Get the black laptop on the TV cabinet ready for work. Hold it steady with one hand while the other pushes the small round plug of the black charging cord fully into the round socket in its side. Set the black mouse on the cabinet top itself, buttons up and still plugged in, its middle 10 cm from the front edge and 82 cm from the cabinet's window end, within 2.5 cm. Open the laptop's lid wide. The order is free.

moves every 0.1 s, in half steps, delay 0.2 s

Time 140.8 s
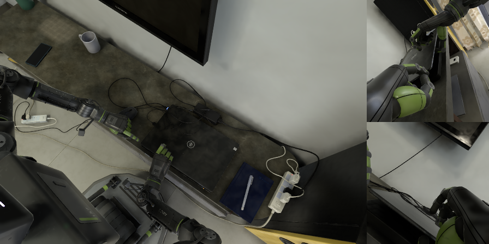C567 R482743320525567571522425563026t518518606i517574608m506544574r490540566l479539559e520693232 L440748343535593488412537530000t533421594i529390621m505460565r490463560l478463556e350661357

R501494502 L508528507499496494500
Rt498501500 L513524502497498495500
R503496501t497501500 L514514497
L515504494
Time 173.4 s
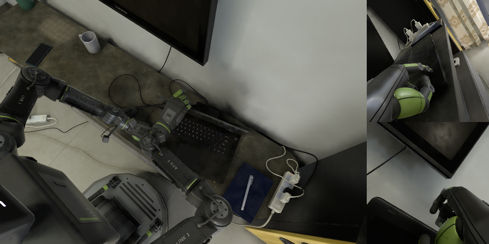C567 R502691356542564564535424554024t517520606i517574608m506544574r490540566l479539559e525673254 L463753336531594488412533533000t533422595i540393621m505460564r490462558l478463555e371668362

Li494526505
Li494525505
Rt499500500 Li494524505
Li494524505
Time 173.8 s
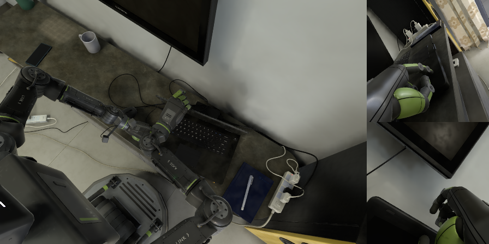C567 R502691356541564564535424554025t517519606i517574608m506544574r490540566l479539559e525673254 L463753335531594487412533533000t533422595i538394622m505460564r490462558l478463555e371668362

R495500498500498500500 L487522500i494524505
R487502498500496500500 L484520504508502511500i494523505
R473504496500492500500 L478518509509500513500
R459506495500488500500 L471518513509500513500i494523505
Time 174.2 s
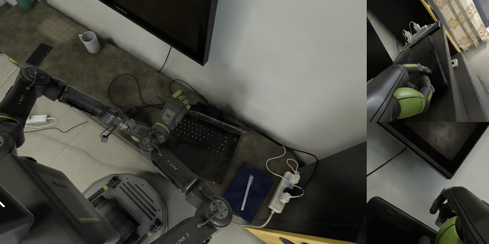C567 R501691356541564565534424555025t516519606i517574608m506544574r490540566l479539559e525673254 L462753335530594487412533535000t533423595i535392622m505460564r490462558l478463555e371667362

R447504503498490501500e486504516 L464516517507500514500i494524505
R443500516500494500500e473504535 L460514519508500516500
R445498524e467506540 L464514517507500514500i495524505
R456500523 L467516515509500513500i494524505
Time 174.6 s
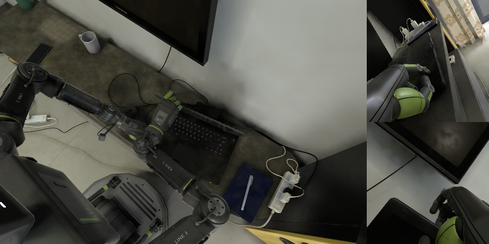C567 R490692357536565567530424557025t516519606i517574608m506544574r490540566l479539559e522674258 L457753337526596489411528535000t533422595i532390621m505460564r490462558l478463555e370663363

R468498517 L473516512508500511500i494525505
R478498509 L480514509
R487498505 L483516507505500509500
Li496528505
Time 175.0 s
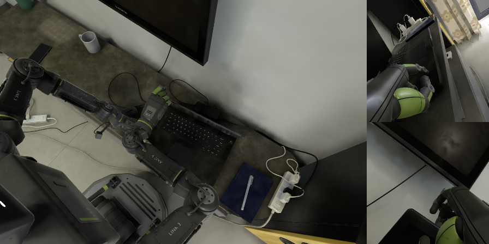C567 R483692361536565567530424557025t516519606i517574608m506544574r490540566l479539559e516676263 L454752339523597491410525536000t533422595i529388621m505460564r490462558l478463555e369660364

Li497528505
R502500499 Li497528505
hold
Li498526505
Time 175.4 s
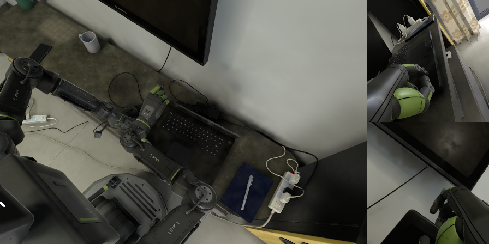C567 R482692361536565567530424557025t516519606i517574608m506544574r490540566l479539559e515676264 L453752339523597490410525536000t533422595i527391621m505460564r490462558l478463555e369660364

hold
hold
R506496506 L492524502i499525504
R509492513 L493528499
R510490519 L492530497
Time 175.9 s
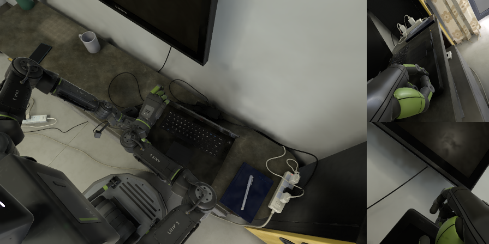C567 R482692361536565567530424557025t516519606i517574608m506544574r490540566l479539559e515676264 L453752339523597490410525536000t533422595i527392622m505460564r490462558l478463555e369660364

R512492519 L489532497
R512492519e500486509 L488532495
R513492520 L487532493i499524505
R516490526t501500500 L486532491
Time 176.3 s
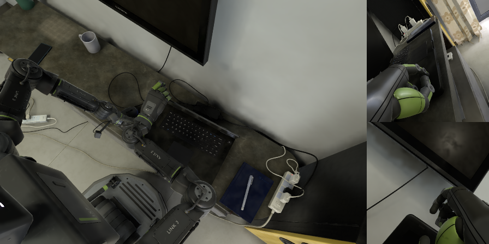C567 R484690365536565567530424557025t516519606i517574608m506544574r490540566l479539559e515674266 L453752339525596489411527536000t533422595i528392621m505460564r490462558l478463555e368661364

R523488535503504501500t502502500 L486532491
R529488546 Li501523505
R532490551502502499500t502504499
R534492552502502499500t503504499e489482522 L490532489i503523505
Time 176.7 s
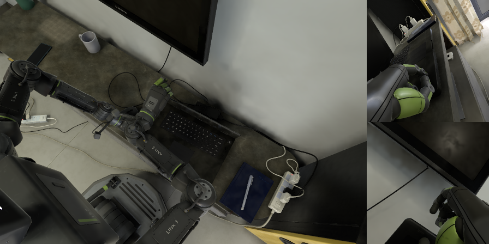C567 R486689370536565567531424557028t515517607i517574608m506544574r490540566l479539559e514673268 L453752339525596490410527535000t533422595i524391621m505460564r490462558l478463555e367661363

R533496550504504498500t504505499e487484523
R531498549t504505499 Li505523506
R530500548
R527502542502502499500t505505499 Li506523506
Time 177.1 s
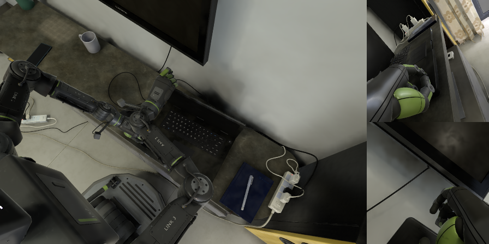C567 R491687378538565566532424556027t515518606i517574608m506544574r490540566l479539559e511670272 L453752339525596491410527534000t533422595i523391621m505460564r490462558l478463555e367662363

R523502535 Li507523505
R517502523503502501500 Li507522505
R510502515t505504499 Li508522505
Li508523505
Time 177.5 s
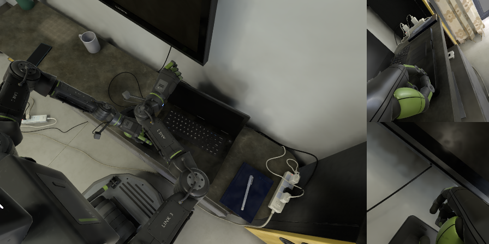C567 R495687385539565566532424556025t516519606i517574608m506544574r490540566l479539559e509669274 L453752340525596491410527534000t533422595i523390622m505460564r490462558l478463555e367662363

Li509523505
hold
R512502519t504503500 Li509523505
R518504529504502498500 Li509523504
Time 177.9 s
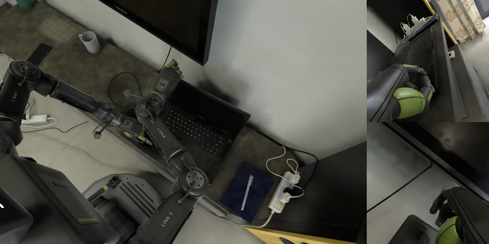C567 R495687385539565566532424556024t517520606i517574608m506544574r490540566l479539559e509669274 L453752340525596491410527533000t533422595i525390622m505460564r490462558l478463555e367662363

R524506537 Li510523504
R524510542502502499500e474490523
R528512544502504499500t503502501e468488526 Li510523505
R527514542 Li510524505
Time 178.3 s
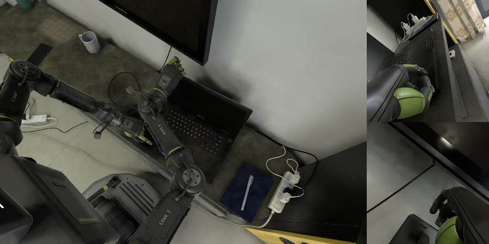C567 R498688391540564566532423555023t517521605i517574608m506544574r490540566l479539559e506668277 L453752340525596491409526533000t533422595i527390621m505460564r490462558l478463555e367662363

R524514537
R522514534503502501500t503500502
R518514526 Li509525505
R516512521 L487530480
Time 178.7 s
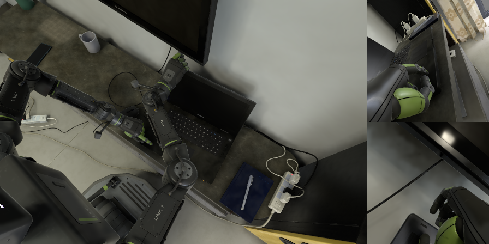C567 R502690398540563566533423554023t517521605i517574608m506544574r490540566l479539559e500667281 L453752340525596491409526532000t533422595i529389621m505460564r490462558l478463555e367662363

Rt503499502
Li508525505
Rt503498503
R509508504 Li507526505
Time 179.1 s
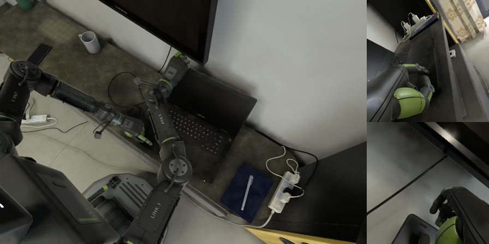C567 R503690400540563566533423554024t517521605i517574608m506544574r490540566l479539559e497666283 L453752340525596491409526532000t533422595i530389621m505460564r490462558l478463555e367662363

Rt502498503
R505506497t502498503 L490528485i506526505
R501502488 L491524491
R492496477t501497503 L494518497507508512500
R483486464 L493512499i504526505
R475482452t498500499e535502477 L492498502i500524505
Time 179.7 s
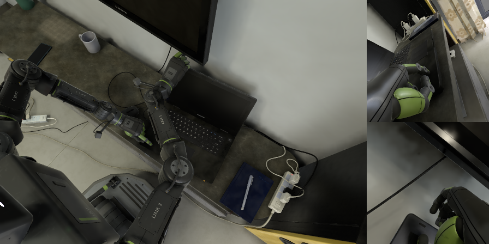C567 R502691399540563566534423554025t519519608i517574608m506544574r490540566l479539559e500667281 L454752341524597490409526533000t533422595i534390621m505460564r490462558l478463555e368660364

R476482450 L492486502i498523505
R485488467t498501498 L491490500i496519504
L494498501i495512502
hold
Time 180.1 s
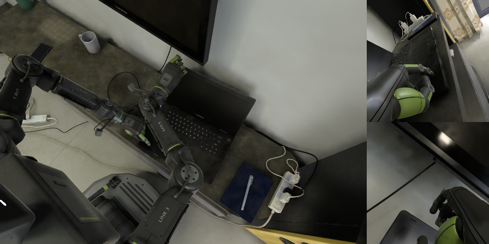C567 R498687389541563566533422553026t517519608i517574608m506544574r490540566l479539559e507668276 L454750342521597492409523535000t533422595i537405625m505460564r490462558l478463555e370656365

R499498498 Li496506501
Li496505501
Li496503500
Li496501500
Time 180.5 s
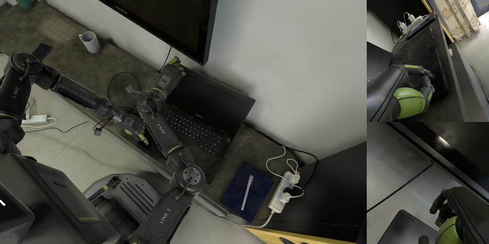C567 R497687389541563566533422553025t517519607i517574608m506544574r490540566l479539559e507668276 L453749342520598492409522536000t533422595i534405625m505460564r490462558l478463555e371655366

Li496500500
Li496497500
R500498496 L500500500i496497500
R501498486498500501500 L499494498501496502500i496496500
R504498473496500502500 L498484496500494500500i498495499
R505496459495500503500 L494468494501490497500i498492498
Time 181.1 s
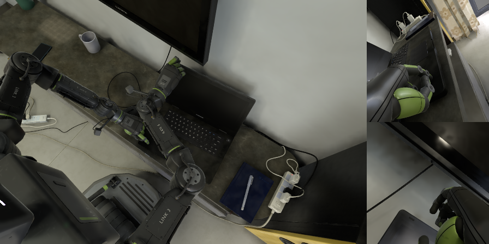C567 R497687389541563566533422554025t517519607i517574608m506544574r490540566l479539559e507668276 L453750342520598492409521536000t533422595i530401625m505460564r490462558l478463555e371655366

R504494444493500504500 L488454490501486497500i500492497
R506494426491500505500e546500458 L477446483500486496500
R510496416490500507500e551498451 L465444476499486494500i501497499
R511496410489500508500e551498446 L447452469498490492500
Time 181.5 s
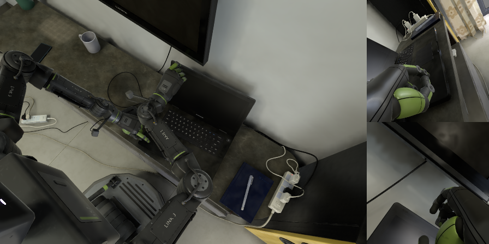C567 R498687379539567563535426557025t517519607i517574608m506544574r490540566l479539559e516669269 L451742340522597494407523529000t533422595i528392622m505460564r490462558l478463555e362651364

R511494409488500507500e545498444 L437462463497496490500
R509494414489500506500e538496448 L438470465497500490500
R507496424490502507500e532496454 L446478470496500493500
R507498435492502506500e525496462 L457484475497500495500
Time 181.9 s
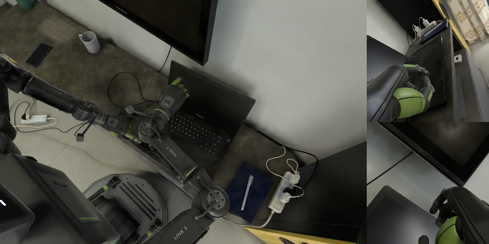C567 R500686359536574558538432563025t517519607i517574608m506544574r490540566l479539559e526668256 L439733333528596494407529523000t533422595i529390622m505460564r490462558l478463555e343650357

R507496449493500504500 L466486479500500496500
R505498463495500503500 L475488484
R503498476496500502500 L484492491499502498500
R501500486 L493496495
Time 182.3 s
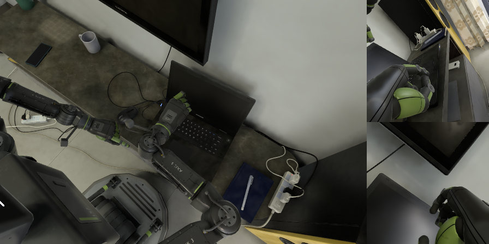C567 R502686347533578553541437566025t517519607i517574608m506544574r490540566l479539559e530668249 L431730328532594493408533523000t533422595i529390622m505460564r490462558l478463555e334648350

hold
hold
hold
Lt499502503m500500501
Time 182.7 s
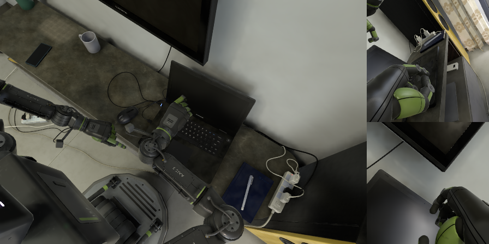C567 R502686344533579552542438567025t517519607i517574608m506544574r490540566l479539559e531668248 L429729327533594492409534523000t533422595i529390622m505460564r490462558l478463555e333647350

Lt498517517i497501501m500501514r500501503l500501501
Lt492550531i495502502m500487543r499500532l502505514
Lt488577526i493503502m499454557r498471559l499491543
L500498500t486566514i495504502m499442545r495440558l495456552
Lt488548499i497503501m499451520r498436533l492434535
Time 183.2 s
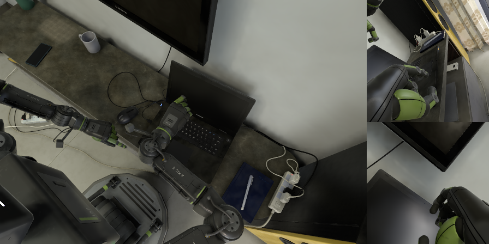C567 R502686344533579552542438567025t517519607i517574608m506544574r490540566l479539559e531668248 L429729327533594492409534523029t527464624i524391623m505450606r489463590l479468571e333648350

Lm499474502l495442507
Lm500486500r501480498l499472495
Ll500489495
Lm500495500r500494499l500494497
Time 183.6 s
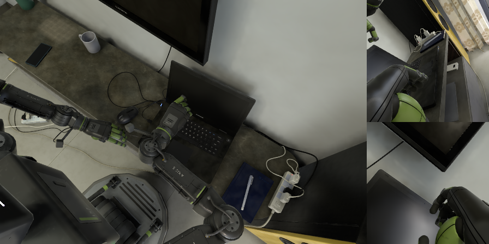C567 R502686344533579552541438567025t517519607i517574608m506544574r490540566l479539559e531668248 L429729328533594492409534523096t515511623i521396625m504399625r487399623l472401605e333647350

hold
hold
hold
hold
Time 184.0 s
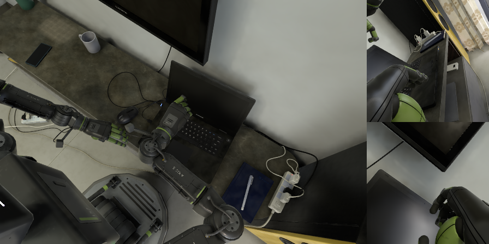C567 R502686344533579552541438567025t517519607i517574608m506544574r490540566l479539559e531668248 L429729328533594492409534523096t515512623i521396625m504394625r487393622l472395602e333647350

hold
hold
hold
hold
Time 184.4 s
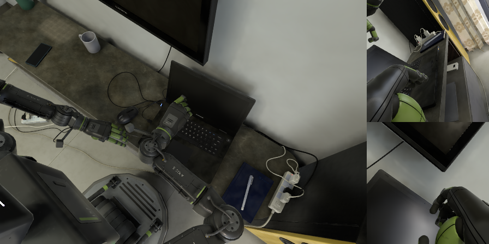C567 R502686344533579552541438567025t517519607i517574608m506544574r490540566l479539559e531668248 L429729328533594492409534523096t515512623i521396625m504394625r487393622l472395602e333647350

hold
hold
hold
hold
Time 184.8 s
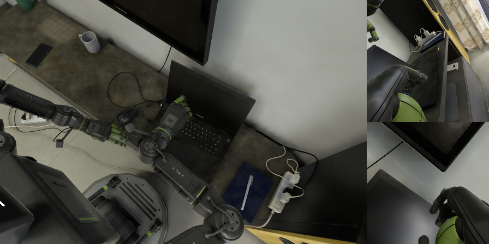C567 R502686344533579552541438567025t517519607i517574608m506544574r490540566l479539559e531668248 L429729328533594492409534523096t515512623i521396625m504394625r487393622l472395602e333647350

done
